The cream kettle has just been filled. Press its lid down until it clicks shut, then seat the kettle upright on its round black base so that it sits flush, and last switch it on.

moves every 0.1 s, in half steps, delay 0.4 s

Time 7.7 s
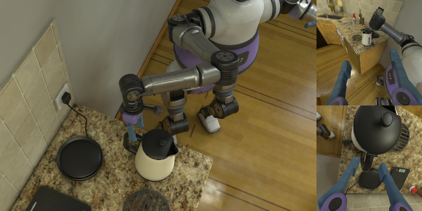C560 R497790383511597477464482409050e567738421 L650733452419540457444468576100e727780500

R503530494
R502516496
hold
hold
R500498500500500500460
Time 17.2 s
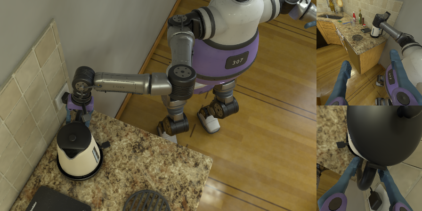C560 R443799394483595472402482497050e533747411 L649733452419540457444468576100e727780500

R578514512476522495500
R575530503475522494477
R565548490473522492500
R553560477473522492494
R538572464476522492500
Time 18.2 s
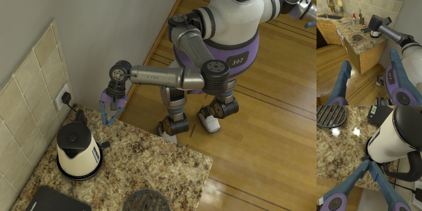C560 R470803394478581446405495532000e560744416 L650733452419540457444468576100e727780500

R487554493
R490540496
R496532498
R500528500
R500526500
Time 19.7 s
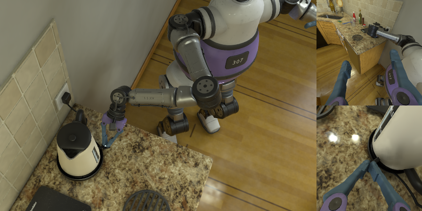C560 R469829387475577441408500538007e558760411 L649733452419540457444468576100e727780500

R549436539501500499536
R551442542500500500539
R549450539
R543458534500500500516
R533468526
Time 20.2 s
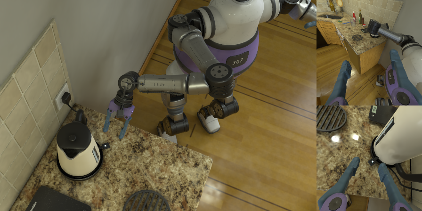C560 R478810394475577441408500538064e569747418 L649733452419540457444468576100e727780500

R524478519
R511490509
hold
hold
hold
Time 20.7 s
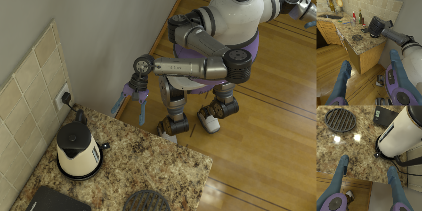C560 R489799402475577441408499538100e580741426 L650733452419540457444468576100e727780500

hold
hold
R500500500
hold
hold
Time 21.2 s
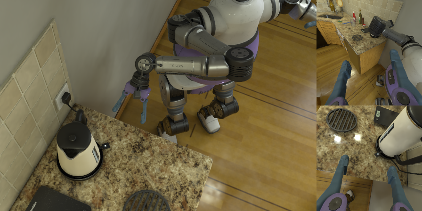C560 R490799403475577441408500538100e581740428 L650733452419540457444468576100e727780500

hold
hold
hold
hold
hold
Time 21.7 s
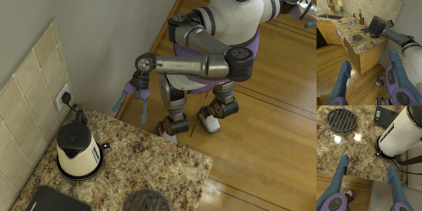C560 R490799403475577441408500538100e581740428 L650733452419540457444468576100e727780500

done
